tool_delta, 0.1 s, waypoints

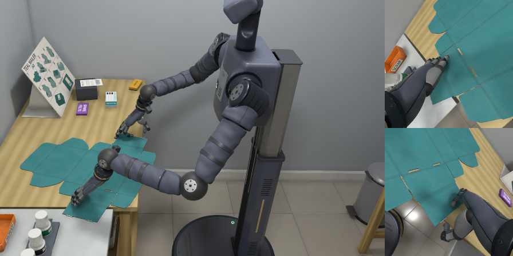R -179 1060 1547, 29 96 6, -93 29 -20, 84, tips 15 16 107, 16 78 108, 2 154 102, -17 145 97, -38 123 85. L -267 1060 1100, 29 95 -6, 94 -30 -18, 31, tips 56 -104 74, 27 -144 97, 4 -156 95, -18 -145 98, -39 -121 87. Base. Camera 1880, 4 54 84, 100 -7 0

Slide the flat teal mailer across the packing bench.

R499500502502500501498t500500500i500501500m499496505r500500500l500500500 L514528509499501497499t501500500i500501500m500502503r500500500l499498497 B500500499
